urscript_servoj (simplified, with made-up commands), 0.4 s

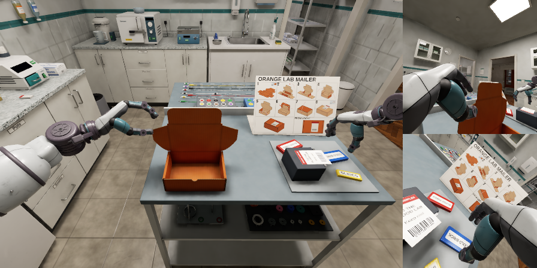R joints 61 60 -26 83 65 -65 -10, 787 -577 966, 2 -9 -100, 97 25 -1, 84, tips 21 6 153, 30 110 154, 5 110 154. L joints 56 58 -38 103 141 -23 -38, 741 182 1085, 18 -86 -47, -75 19 -63, 40, tips 21 -28 153, 30 -88 154, 6 -88 155. Torso joints 482. Base. Head 0 38. Camera 201 0 1457, 79 0 -62, 0 -100 0
right: servoj([1.0690, 1.0533, -0.4530, 1.4447, 1.1383, -1.1392, -0.1727])
right: rq_move(75)
right: set_thumb([0.021, 0.006, 0.153])
right: set_index([0.030, 0.110, 0.154])
right: set_middle([0.005, 0.110, 0.154])
left: servoj([0.9832, 1.0083, -0.6635, 1.7990, 2.4584, -0.4085, -0.6583])
left: rq_move(169)
left: set_thumb([0.021, -0.028, 0.153])
left: set_index([0.030, -0.088, 0.154])
left: set_middle([0.006, -0.088, 0.155])
set_torso([0.482])
set_base([0.000, 0.000, 0.0000])
set_head([0.0009, 0.6645])

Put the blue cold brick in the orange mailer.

right: servoj([1.0135, 1.0322, -0.4796, 1.3937, 1.1045, -1.0339, -0.1718])
right: set_thumb([0.021, 0.005, 0.153])
left: rq_move(170)
